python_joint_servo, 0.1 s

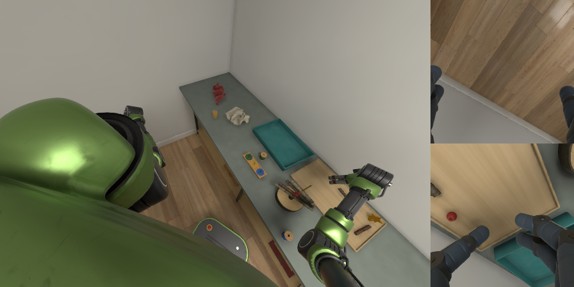R joints 15 22 87 -13 -75 -130, 652 -359 144, 18 25 -95, -51 85 12, 29, tips 0 -23 146, 12 23 147, -12 22 147. L joints 62 32 62 -37 -111 -71, 283 730 93, 0 0 -100, -100 0 0, 126, tips 0 75 145, 12 -74 147, -12 -74 147. Torso joints 681. Base. Camera 95 40 876, 48 30 -83, 53 -85 0
right.servo_j([0.265, 0.383, 1.522, -0.232, -1.317, -2.265])
right.gripper.move(0.029)
right.move_thumb(0.000, -0.023, 0.146)
right.move_index(0.012, 0.023, 0.147)
right.move_middle(-0.012, 0.022, 0.147)
left.servo_j([1.080, 0.564, 1.090, -0.654, -1.946, -1.236])
left.gripper.move(0.126)
left.move_thumb(0.000, 0.075, 0.145)
left.move_index(0.012, -0.074, 0.147)
left.move_middle(-0.012, -0.074, 0.147)
torso.move(0.681)
base.move(0.000, 0.000, 0.000)

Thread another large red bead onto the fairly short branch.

right.servo_j([0.289, 0.496, 1.217, -0.305, -1.113, -1.999])
right.move_thumb(0.000, -0.024, 0.146)
right.move_middle(-0.012, 0.022, 0.146)
